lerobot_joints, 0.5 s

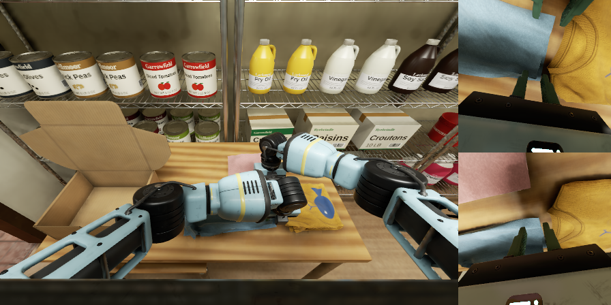R joints 78 17 -88 58 -96 86 38, 503 -148 844, -25 0 -97, 4 -100 -1, 33. L joints 70 -14 -92 66 51 -83 85, 394 -151 844, 18 1 -98, 4 -100 0, 27. Torso joints 509. Base. Head 0 44. Camera 106 0 1439, 72 0 -69, 0 -100 0
{"right_j1.pos": 78.0, "right_j2.pos": 17.4, "right_j3.pos": -88.4, "right_j4.pos": 57.6, "right_j5.pos": -95.7, "right_j6.pos": 86.0, "right_j7.pos": 37.9, "right_grip.pos": 30, "left_j1.pos": 70.3, "left_j2.pos": -13.9, "left_j3.pos": -91.5, "left_j4.pos": 65.7, "left_j5.pos": 51.4, "left_j6.pos": -83.0, "left_j7.pos": 85.3, "left_grip.pos": 24, "t1.pos": 509.5, "forward.pos": 0.0, "left.pos": 0.0, "turn_left.pos": 0.0, "pan.pos": 0.1, "tilt.pos": 44.0}

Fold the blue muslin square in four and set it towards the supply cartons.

{"right_j1.pos": 77.3, "right_j2.pos": 17.0, "right_j3.pos": -88.7, "right_j4.pos": 56.7, "right_j5.pos": -96.1, "right_j6.pos": 85.1, "right_j7.pos": 37.2, "right_grip.pos": 30, "left_j1.pos": 69.4, "left_j2.pos": -14.0, "left_j3.pos": -92.1, "left_j4.pos": 64.8, "left_j5.pos": 50.7, "left_j6.pos": -81.9, "left_j7.pos": 84.9, "left_grip.pos": 24, "t1.pos": 509.5, "forward.pos": 0.0, "left.pos": 0.0, "turn_left.pos": 0.0, "pan.pos": 0.1, "tilt.pos": 43.9}
